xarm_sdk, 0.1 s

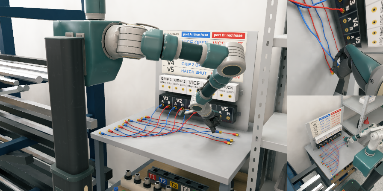R 554 -288 45, 14 -46 -88, 95 31 -1, 0, tips 18 39 107, 19 52 108, 6 43 64, -10 41 57, -22 41 52. Base. Camera -651 -737 562, 78 57 -26, 59 -81 0
arm.set_servo_cartesian([554.0, -288.0, 45.3, -179.3, 28.5, 108.7])
arm.set_gripper_position(0)
arm.move_thumb(17.7, 39.4, 106.9)
arm.move_index(19.1, 51.7, 108.1)
arm.move_middle(6.4, 43.4, 63.9)
arm.move_ring(-9.5, 41.1, 57.0)
arm.move_little(-21.6, 40.9, 51.7)
base.move(0.0, 0.0, 0.0)

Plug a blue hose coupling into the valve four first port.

arm.set_servo_cartesian([569.9, -281.9, 58.4, -179.4, 28.6, 117.9])
arm.move_thumb(18.8, 50.8, 99.7)
arm.move_index(21.9, 40.1, 100.2)
arm.move_middle(6.4, 44.4, 62.8)
arm.move_ring(-10.5, 42.0, 56.3)
arm.move_little(-21.4, 41.3, 50.9)
base.move(0.1, 0.0, 0.0)
